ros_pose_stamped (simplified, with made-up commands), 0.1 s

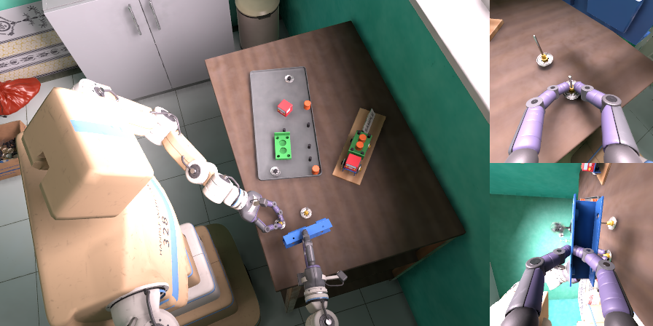R 428 -141 122, 27 96 -7, -1 -7 -100, 0, tips 0 -6 145, 0 7 146. L 390 -47 26, 59 -48 -65, -62 -79 3, 5, tips 0 12 146, 0 -10 147. Base. Camera 222 -399 1257, 11 42 -90, 93 -37 -6
right_pose: {position: {x: 0.4276, y: -0.1406, z: 0.1221}, orientation: {x: -0.726, y: 0.099, z: -0.095, w: 0.674}}
right_gripper: {position: 0.0000}
right_thumb: {thumb_x: 0.0000, thumb_y: -0.0059, thumb_z: 0.1453}
right_index: {index_x: 0.0000, index_y: 0.0069, index_z: 0.1459}
left_pose: {position: {x: 0.3902, y: -0.0472, z: 0.0256}, orientation: {x: 0.860, y: -0.291, z: 0.392, w: 0.148}}
left_gripper: {position: 0.0050}
left_thumb: {thumb_x: 0.0000, thumb_y: 0.0116, thumb_z: 0.1459}
left_index: {index_x: 0.0000, index_y: -0.0100, index_z: 0.1468}
base: {forward: 0.0000, left: 0.0000, turn_left: 0.000}

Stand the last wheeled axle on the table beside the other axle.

right_pose: {position: {x: 0.4276, y: -0.1406, z: 0.1224}, orientation: {x: -0.725, y: 0.099, z: -0.096, w: 0.675}}
right_thumb: {thumb_x: 0.0000, thumb_y: 0.0142, thumb_z: 0.1343}
right_index: {index_x: 0.0000, index_y: -0.0261, index_z: 0.1230}
left_pose: {position: {x: 0.3904, y: -0.0470, z: 0.0257}, orientation: {x: 0.860, y: -0.292, z: 0.392, w: 0.147}}
left_gripper: {position: 0.0126}
left_thumb: {thumb_x: 0.0000, thumb_y: 0.0166, thumb_z: 0.1459}
left_index: {index_x: 0.0000, index_y: -0.0150, index_z: 0.1468}
